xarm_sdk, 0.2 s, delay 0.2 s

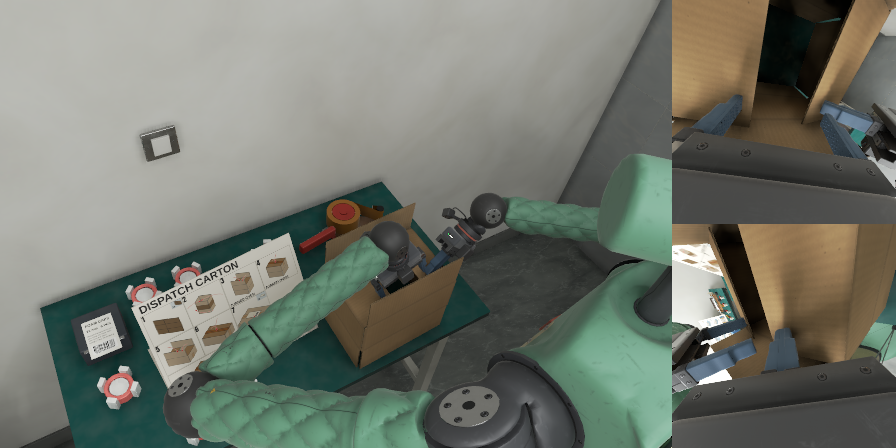R 512 -163 243, 5 73 -69, -4 -68 -73, 0. L 516 -72 262, -2 -34 -94, -6 -94 34, 110. Base. Camera 5 567 1375, 51 -41 -75, -59 -81 5
right.set_servo_cartesian([511.7, -162.7, 242.5, -133.3, -0.2, -3.9])
right.set_gripper_position(0)
left.set_servo_cartesian([516.1, -72.4, 261.9, 160.4, 0.0, -3.7])
left.set_gripper_position(850)
base.move(0.0, 0.0, 0.0)

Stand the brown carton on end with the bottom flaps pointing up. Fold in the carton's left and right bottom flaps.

right.set_servo_cartesian([510.9, -157.3, 217.1, -133.0, -0.1, -3.9])
left.set_servo_cartesian([516.3, -76.2, 234.9, 159.8, -0.1, -3.7])
left.set_gripper_position(848)
